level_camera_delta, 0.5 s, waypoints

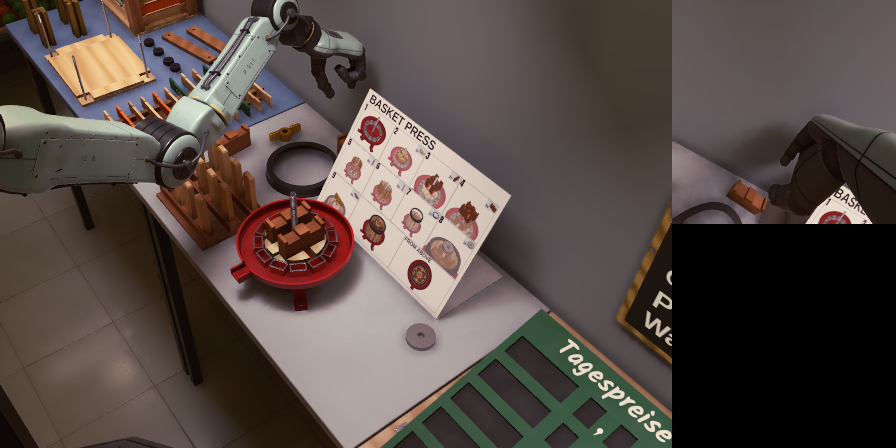R 14 893 1272, 11 99 1, 86 -10 50, 18, tips 19 30 148, 20 82 150, 8 52 90, -13 48 80. Base. Camera 1103, 0 72 70, 100 0 0

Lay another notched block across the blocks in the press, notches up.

R515632515503501499499t500500500i500500500m500500500r500500500 B500500500
